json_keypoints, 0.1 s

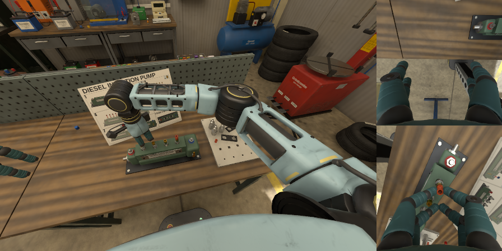R 434 103 155, 0 0 -100, 87 49 0, 8, tips 18 -11 131, 19 14 131, -19 6 129, -19 -8 129. L 316 398 306, 0 0 -100, 0 -100 0, 112, tips 19 66 131, 19 -66 131, -19 -66 131, -19 66 131. Base. Head -13 52. Camera 127 -14 595, 60 -14 -78, -22 -98 0
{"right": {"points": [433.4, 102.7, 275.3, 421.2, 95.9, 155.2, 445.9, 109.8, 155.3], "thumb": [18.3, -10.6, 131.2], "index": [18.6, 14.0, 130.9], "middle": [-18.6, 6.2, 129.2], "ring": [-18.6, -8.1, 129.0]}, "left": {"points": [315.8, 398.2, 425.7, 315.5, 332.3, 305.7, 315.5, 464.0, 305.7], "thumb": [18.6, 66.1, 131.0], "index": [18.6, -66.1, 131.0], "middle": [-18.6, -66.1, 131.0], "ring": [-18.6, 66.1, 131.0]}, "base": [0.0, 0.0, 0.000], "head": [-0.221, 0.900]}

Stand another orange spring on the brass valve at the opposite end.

{"right": {"points": [433.2, 102.6, 274.2, 424.6, 98.0, 154.2, 442.0, 107.8, 154.2], "thumb": [18.3, -6.5, 129.6], "index": [18.6, 7.6, 128.7], "middle": [-18.6, 5.7, 128.9], "ring": [-18.6, -6.7, 128.5]}, "left": {"points": [315.9, 398.4, 425.7, 315.6, 332.5, 305.7, 315.6, 464.2, 305.6]}}
